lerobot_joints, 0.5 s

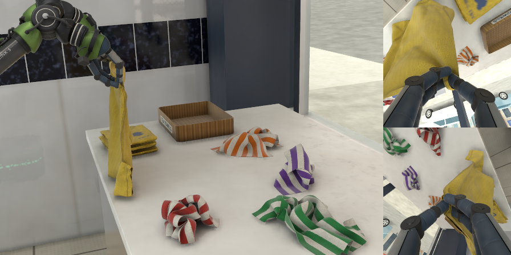R joints -15 -8 131 -30 -65 -131, 528 -155 370, 48 11 -87, -78 50 -37, 0, tips 0 -5 146, 12 3 147, -12 6 147. L joints -28 2 127 -47 -86 -105, 541 90 401, 53 -12 -84, 56 79 24, 0, tips 0 6 145, 12 -1 147, -12 -6 147. Torso joints 841. Base. Camera 346 -1485 644, 27 91 -30, 95 -30 -5
{"right_j1.pos": -15.2, "right_j2.pos": -8.0, "right_j3.pos": 130.6, "right_j4.pos": -30.5, "right_j5.pos": -64.7, "right_j6.pos": -130.9, "right_grip.pos": 0, "right_thumb_x.pos": 0.0, "right_thumb_y.pos": -5.1, "right_thumb_z.pos": 146.2, "right_index_x.pos": 11.5, "right_index_y.pos": 3.4, "right_index_z.pos": 147.3, "right_middle_x.pos": -11.5, "right_middle_y.pos": 5.8, "right_middle_z.pos": 147.1, "left_j1.pos": -28.0, "left_j2.pos": 1.8, "left_j3.pos": 126.7, "left_j4.pos": -47.0, "left_j5.pos": -85.9, "left_j6.pos": -105.4, "left_grip.pos": 0, "left_thumb_x.pos": 0.0, "left_thumb_y.pos": 5.5, "left_thumb_z.pos": 145.5, "left_index_x.pos": 11.5, "left_index_y.pos": -1.4, "left_index_z.pos": 146.6, "left_middle_x.pos": -11.5, "left_middle_y.pos": -5.8, "left_middle_z.pos": 147.5, "t1.pos": 841.2, "forward.pos": 0.0, "left.pos": 0.0, "turn_left.pos": 0.0}

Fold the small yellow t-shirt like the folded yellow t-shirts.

{"right_j1.pos": -12.7, "right_j2.pos": -4.5, "right_j3.pos": 133.1, "right_j4.pos": -23.8, "right_j5.pos": -67.1, "right_j6.pos": -143.5, "right_grip.pos": 0, "right_thumb_x.pos": 0.0, "right_thumb_y.pos": 21.6, "right_thumb_z.pos": 129.6, "right_index_x.pos": 11.5, "right_index_y.pos": -17.8, "right_index_z.pos": 135.2, "right_middle_x.pos": -11.5, "right_middle_y.pos": -14.4, "right_middle_z.pos": 136.3, "left_j1.pos": -26.6, "left_j2.pos": -0.5, "left_j3.pos": 128.9, "left_j4.pos": -42.1, "left_j5.pos": -78.2, "left_j6.pos": -117.6, "left_grip.pos": 0, "left_thumb_x.pos": 0.0, "left_thumb_y.pos": -20.0, "left_thumb_z.pos": 130.2, "left_index_x.pos": 11.5, "left_index_y.pos": 16.7, "left_index_z.pos": 136.2, "left_middle_x.pos": -11.5, "left_middle_y.pos": 15.4, "left_middle_z.pos": 136.4, "t1.pos": 841.2, "forward.pos": -0.3, "left.pos": 0.0, "turn_left.pos": 0.0}
